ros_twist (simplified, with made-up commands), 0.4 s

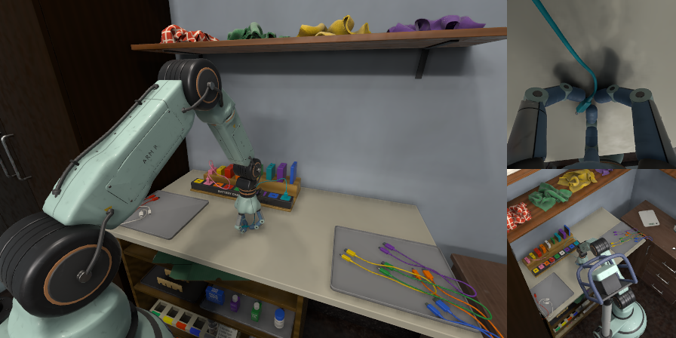R 500 -72 0, -1 0 -100, -68 -74 0, 17, tips 0 -19 133, 11 6 133, -16 9 133. Base. Camera -144 -360 551, 85 35 -40, 38 -93 0

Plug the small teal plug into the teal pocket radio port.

twist: {linear: {x: 0.000, y: 0.000, z: 0.000}, angular: {x: 0.00, y: 0.00, z: 0.00}}
gripper: {position: 0.014}
thumb: {thumb_x: 0.000, thumb_y: 0.000, thumb_z: 0.000}
index: {index_x: -0.013, index_y: -0.007, index_z: 0.000}
middle: {middle_x: 0.000, middle_y: 0.000, middle_z: 0.000}
cmd_vel: {linear: {x: 0.000, y: 0.000}, angular: {z: 0.000}}
